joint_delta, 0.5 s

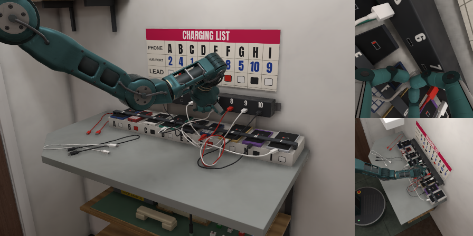R joints 8 47 59 42 -101 28, 721 33 127, 67 25 -70, 62 -70 35, 8, tips 0 -17 137, 2 1 133, -15 9 137. Torso joints 694. Base. Camera -91 -786 491, 58 75 -33, 78 -62 -3

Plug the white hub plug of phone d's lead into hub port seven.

R494532453488505483492t500508494i500501502m510494491 B500500500
